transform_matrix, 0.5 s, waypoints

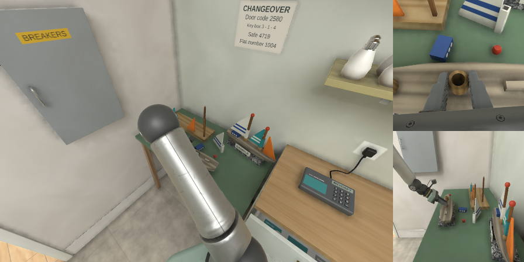R 586 -65 907, 50 -57 -66, -75 -66 0, 26. Head -19 41. Camera 12 123 1607, 71 -24 -66, -32 -95 0
matrix: 0.432 -0.750 0.501 0.586 -0.492 -0.662 -0.566 -0.065 0.756 -0.002 -0.655 0.907; gripper: 0.026
head: -0.325 0.720

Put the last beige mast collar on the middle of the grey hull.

matrix: 0.432 -0.750 0.501 0.586 -0.492 -0.662 -0.565 -0.065 0.755 -0.002 -0.655 0.901; gripper: 0.048
head: -0.326 0.720
